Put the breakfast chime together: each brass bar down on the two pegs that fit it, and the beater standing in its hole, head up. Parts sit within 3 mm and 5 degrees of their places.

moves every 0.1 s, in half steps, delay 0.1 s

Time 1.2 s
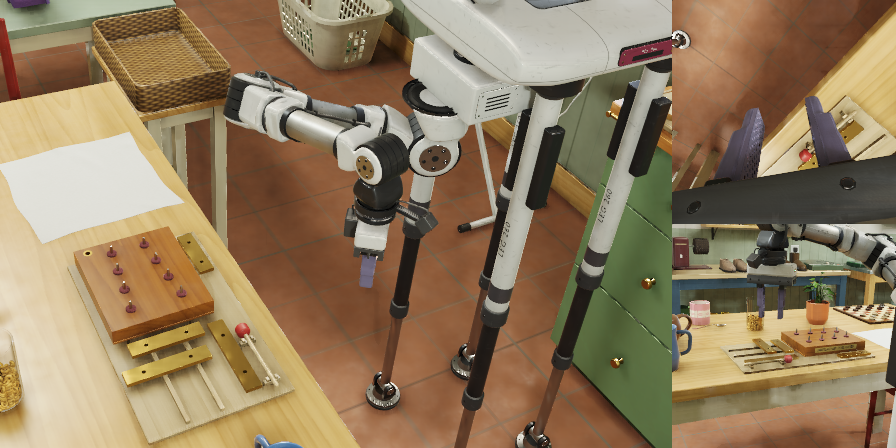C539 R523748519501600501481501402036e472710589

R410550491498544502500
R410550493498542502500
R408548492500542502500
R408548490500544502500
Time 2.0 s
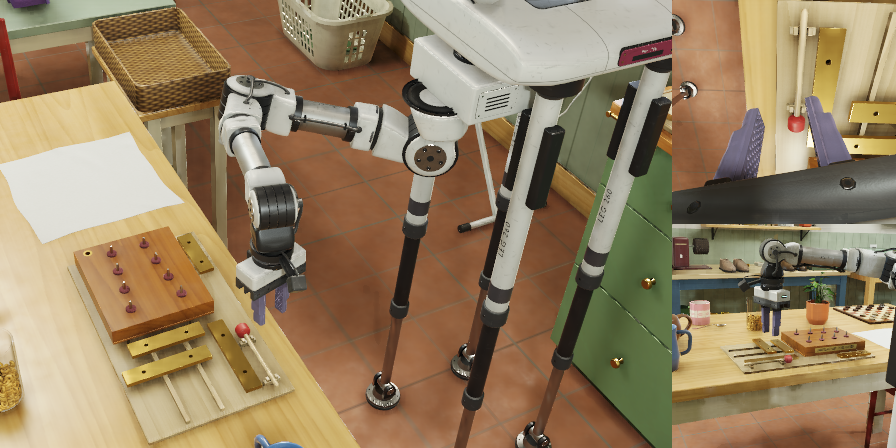C539 R484769515501600500425501434036e468720603

R434534494498532502500
R454524495500522502500
R476512497500512502500
R492504498
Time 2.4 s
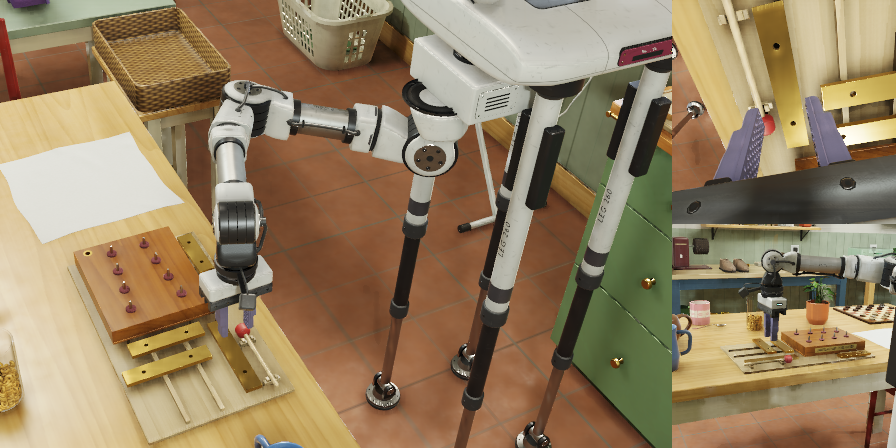C539 R471776514500600500413500451036e468723604

hold
hold
R502518502
R502538506
R502556508
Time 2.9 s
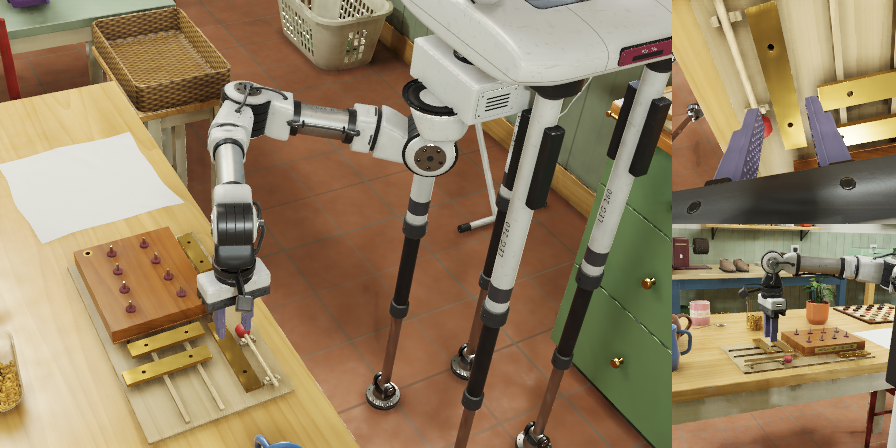C539 R471777514500600500412500452036e468724604

R502566508
R502560504
R500544502
R500526500
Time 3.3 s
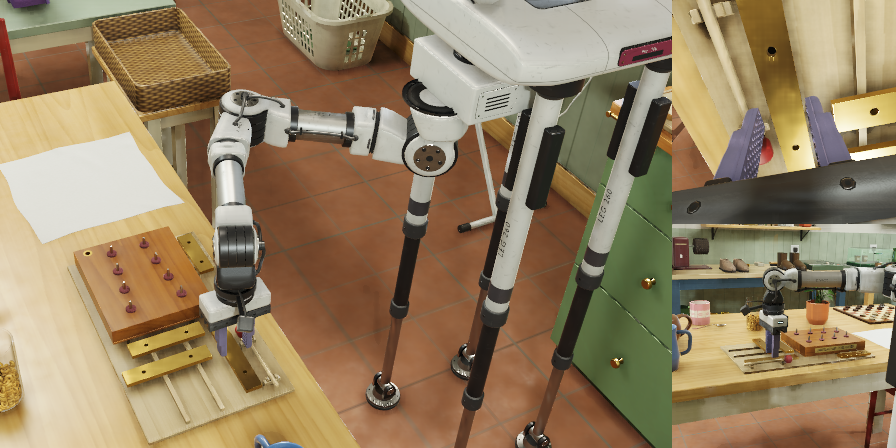C539 R471790515500600500412500452036e467730605

R500512500500500500484
hold
hold
hold
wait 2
